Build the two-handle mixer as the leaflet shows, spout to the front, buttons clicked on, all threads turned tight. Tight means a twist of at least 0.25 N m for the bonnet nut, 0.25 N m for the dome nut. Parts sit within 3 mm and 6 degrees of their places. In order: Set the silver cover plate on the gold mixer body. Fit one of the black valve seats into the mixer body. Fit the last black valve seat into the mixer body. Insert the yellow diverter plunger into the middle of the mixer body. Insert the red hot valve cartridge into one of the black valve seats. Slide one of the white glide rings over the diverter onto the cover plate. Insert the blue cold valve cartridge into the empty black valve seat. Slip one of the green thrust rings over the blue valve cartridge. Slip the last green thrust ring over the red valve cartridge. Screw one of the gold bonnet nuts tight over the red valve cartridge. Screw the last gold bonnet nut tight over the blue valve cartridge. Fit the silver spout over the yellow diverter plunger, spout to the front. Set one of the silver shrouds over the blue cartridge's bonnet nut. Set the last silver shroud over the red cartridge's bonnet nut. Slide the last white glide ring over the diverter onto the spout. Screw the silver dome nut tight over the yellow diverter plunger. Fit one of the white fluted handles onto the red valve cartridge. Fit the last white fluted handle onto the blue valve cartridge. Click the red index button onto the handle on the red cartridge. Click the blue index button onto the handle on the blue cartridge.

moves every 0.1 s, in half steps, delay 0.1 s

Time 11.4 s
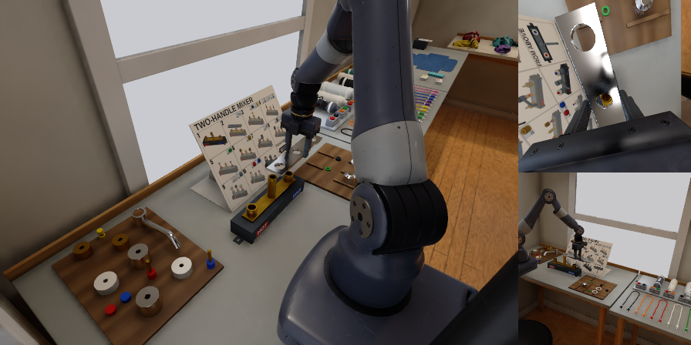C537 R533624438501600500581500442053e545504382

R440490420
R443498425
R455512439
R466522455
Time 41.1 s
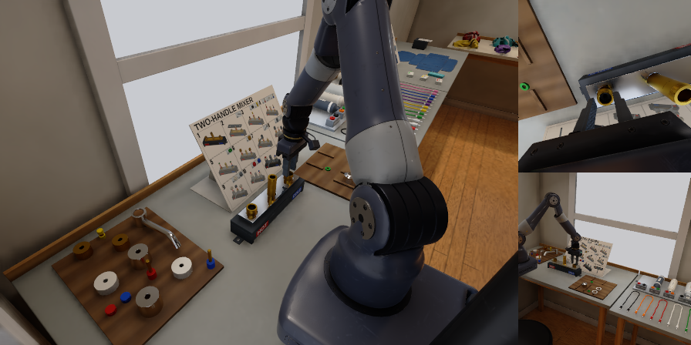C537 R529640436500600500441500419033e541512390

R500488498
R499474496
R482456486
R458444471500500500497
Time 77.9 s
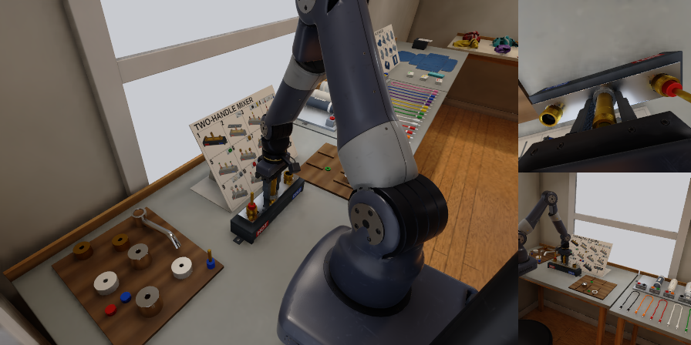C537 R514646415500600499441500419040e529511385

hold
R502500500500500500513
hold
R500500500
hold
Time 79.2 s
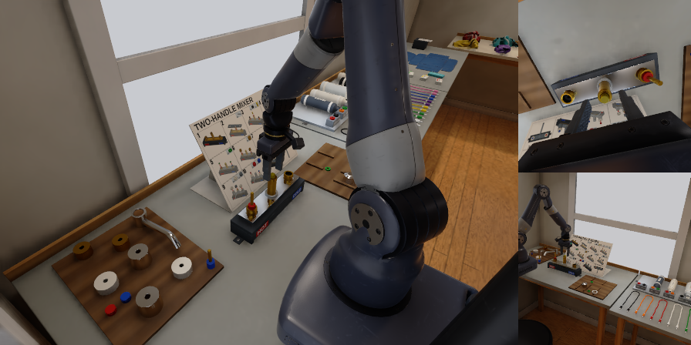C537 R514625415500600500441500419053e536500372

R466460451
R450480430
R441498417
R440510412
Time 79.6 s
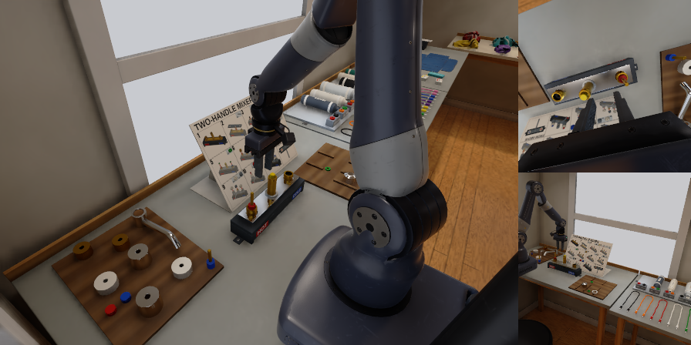C537 R506618403501600500441501419035e537495360

R440518412
R440524414
R441530415
R443536417
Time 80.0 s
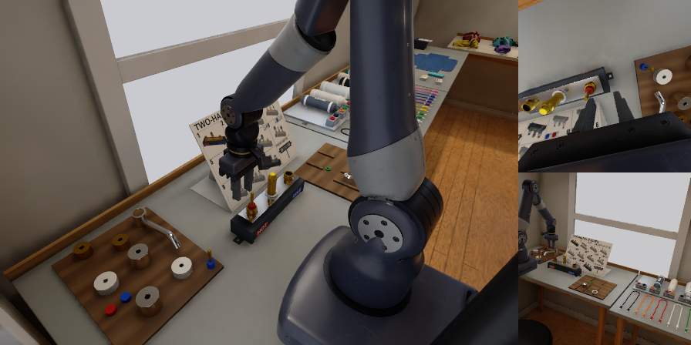C537 R492623384501600500441501419035e530495354

R444540421
R445546423
R451548432
R462546445
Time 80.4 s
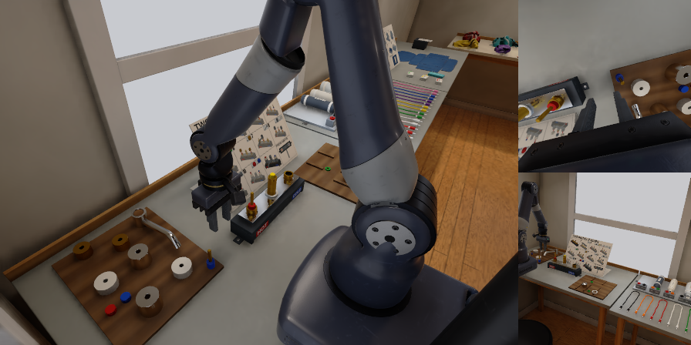C537 R480632367501600500441501419035e518498350

R475542463
R487534480
R496520493
hold
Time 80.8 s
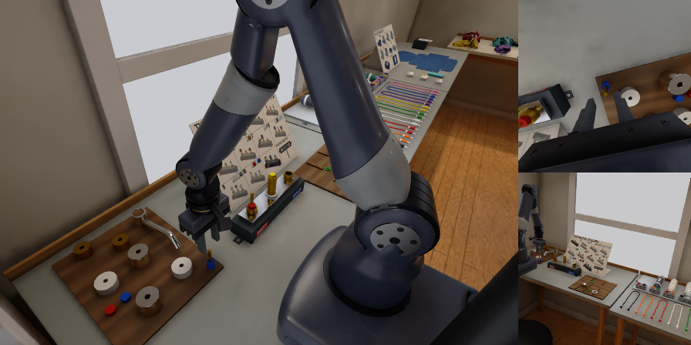C537 R475640360501600500441501419035e507504348

R502500500
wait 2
R500514502
R500530502
R500542500
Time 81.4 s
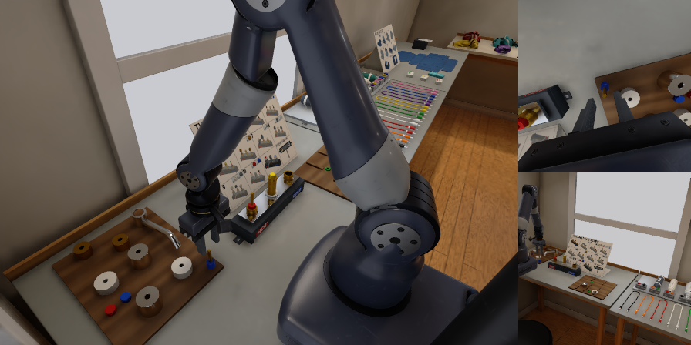C537 R475642360500600500441500419035e505505349

R502544500
R502542500
R502536500
R502528500
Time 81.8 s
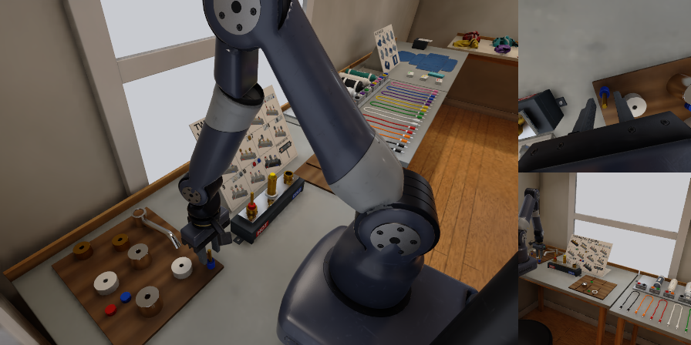C537 R475651360501600500441500419035e498512351

R502522501
R502516501
R502510500
R502504500
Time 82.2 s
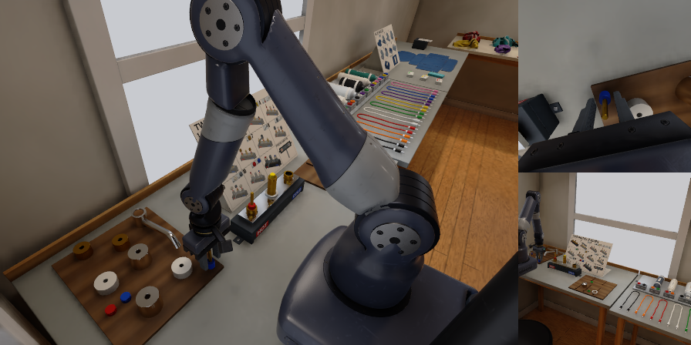C537 R475657360501600500441500419035e494516353

hold
R500498502500500500475
hold
hold
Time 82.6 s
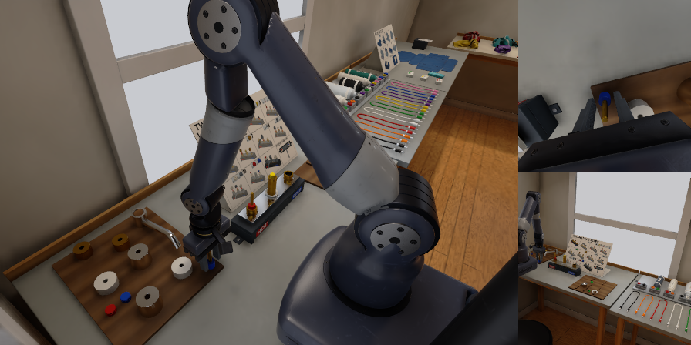C537 R475657360501600500441500419032e493517353

hold
hold
hold
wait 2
R502482500
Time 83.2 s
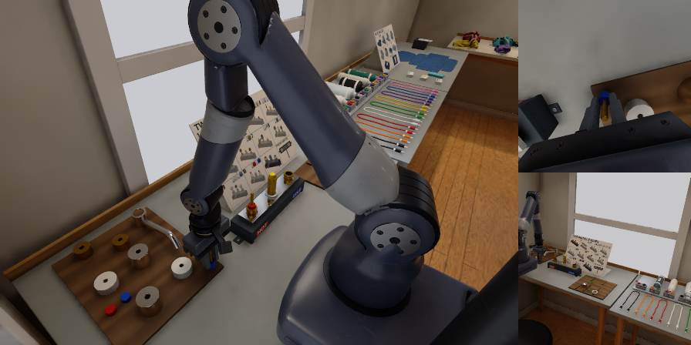C537 R475657360501600500441500419019e493517353

R504464501
R520448507
R539438515
R560438527
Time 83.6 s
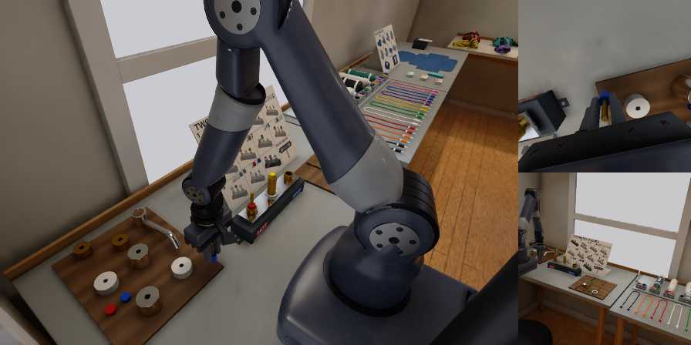C537 R477649361501600500441500419019e499511352

R577448537
R583456548
R583464554
R582468560
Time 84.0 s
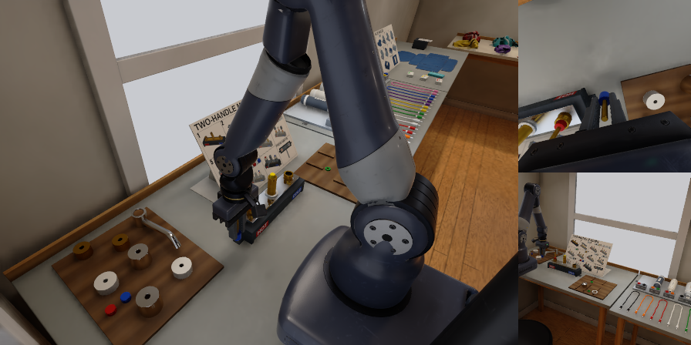C537 R494638370500600500441500419019e516501354

R579472565
R575476573
R570480578
R563482584
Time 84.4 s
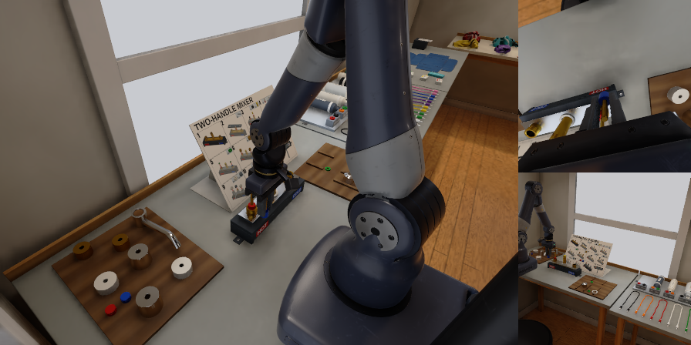C537 R510632384500600499441499419019e530496358

R558486589
R549490593
R544492598
R536496600
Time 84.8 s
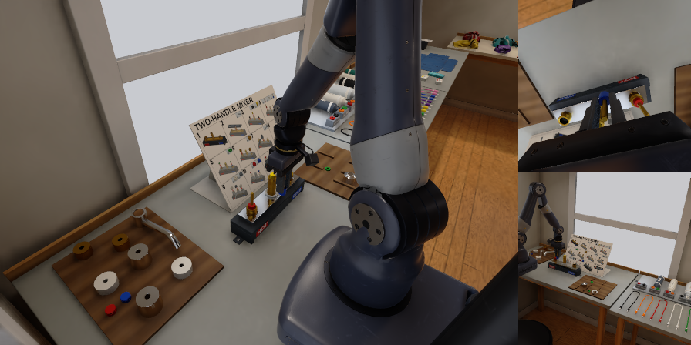C537 R522629403500600499441499419019e539496365

R529500602
R522508602
R517514595
R510522576
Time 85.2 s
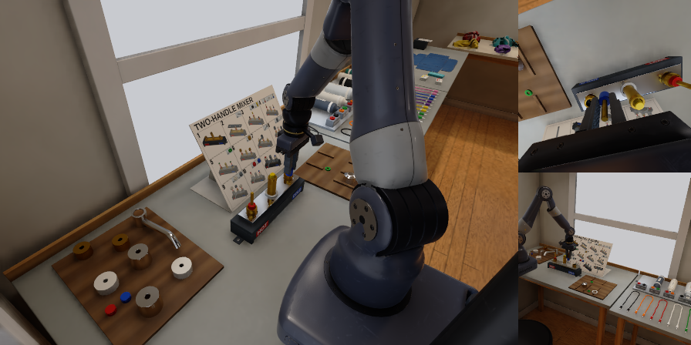C537 R528630425500600499441499419019e542502377

R505528554
R503528528
R500522510
R500512500
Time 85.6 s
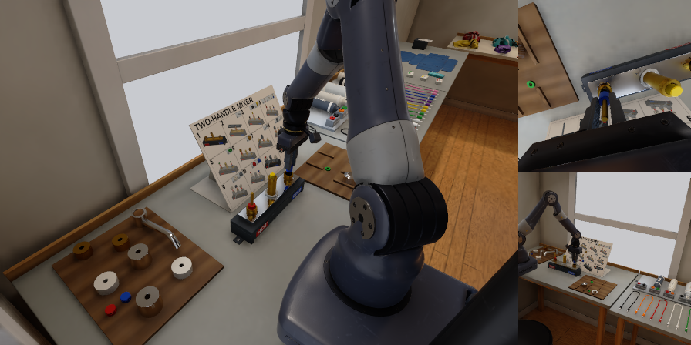C537 R529636436501600499441500419019e542509387

hold
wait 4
R500500498
R500502498
R500504498
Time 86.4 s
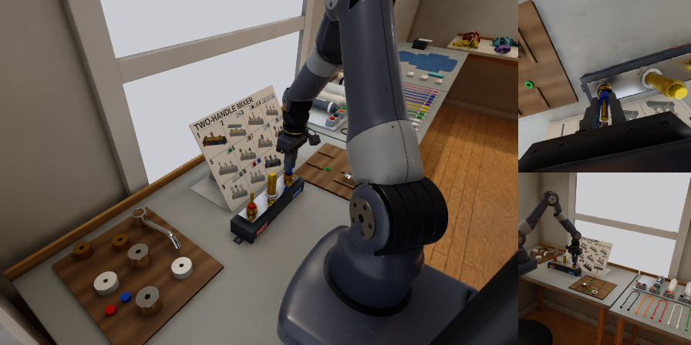C537 R529637436501600500441500419019e541510388

R502504500
R502506500
R500506500
R500504498
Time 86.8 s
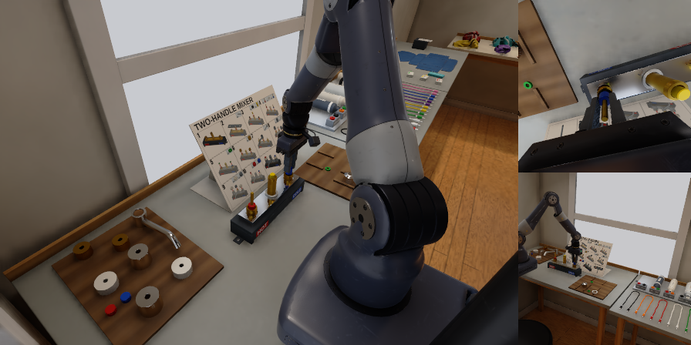C537 R529638436501600499441500419019e541510389

R500504500
R502508500
R502510500
R500508500
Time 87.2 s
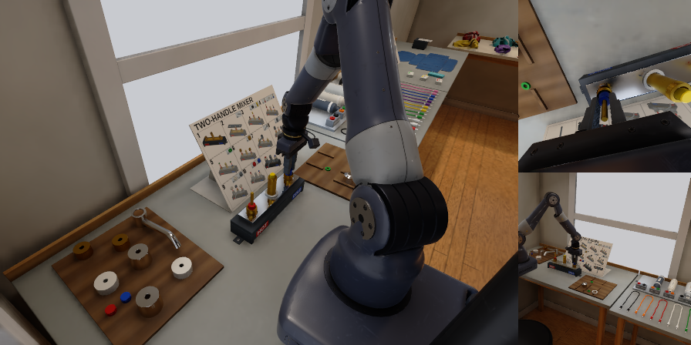C537 R529640435501600499441500419019e541511390

R500504500
R500502500
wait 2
R502502500500500500514
hold
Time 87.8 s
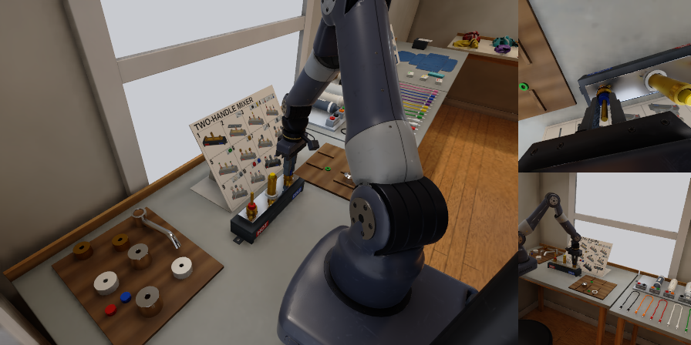C537 R529641435501600499441500419019e541512391

hold
hold
R500492498
R500480498
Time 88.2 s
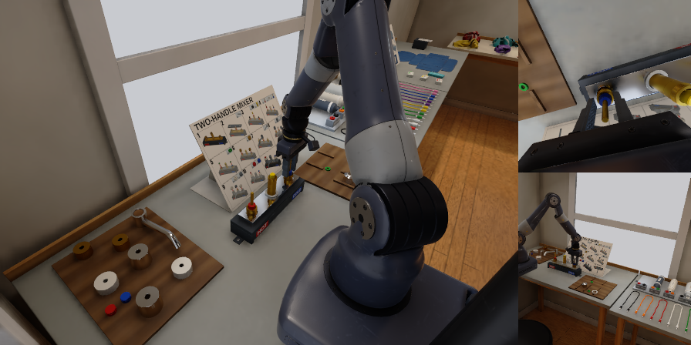C537 R529641436501600499441500419033e541512391

R500464498
R500450500
R502442500
R502442500
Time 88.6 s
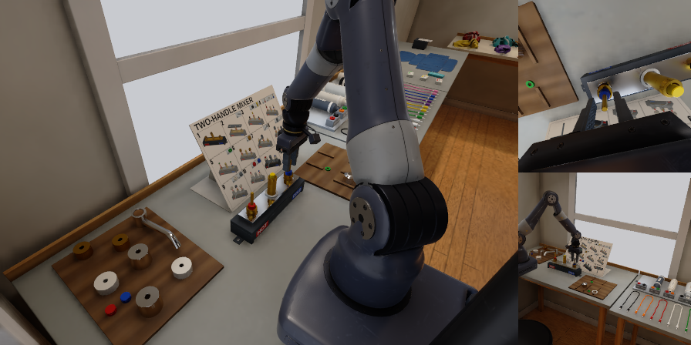C537 R529634436501600499441500419033e542508386

R507448504500496500500
R517458512500492500500
R536480528500486500500
R558504544500476500500
